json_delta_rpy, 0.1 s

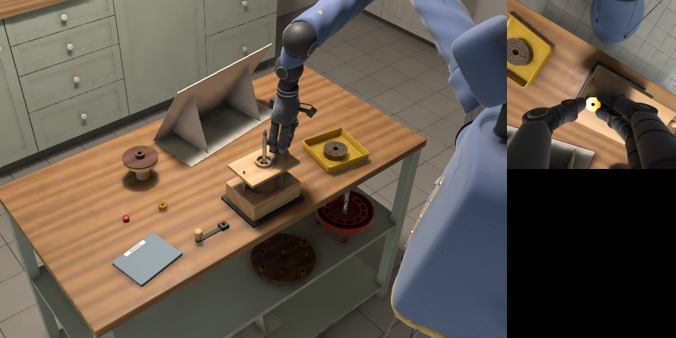R 618 -191 1019, 1 0 -100, -6 100 0, 16, tips 0 -20 176, 15 18 177, -15 18 178. Camera 24 1093 2122, 36 -67 -64, -87 -49 1

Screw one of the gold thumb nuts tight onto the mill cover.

{"arm": {"position": {"x": 0.5, "y": 0.4, "z": -0.5}, "rotation": {"roll": 0.1, "pitch": -0.1, "yaw": 9.8}, "grip": 0.13, "thumb": {"thumb_x": 0.0, "thumb_y": -1.1, "thumb_z": 0.2}, "index": {"index_x": 0.0, "index_y": 1.0, "index_z": 0.0}, "middle": {"middle_x": 0.0, "middle_y": 1.1, "middle_z": 0.0}}}
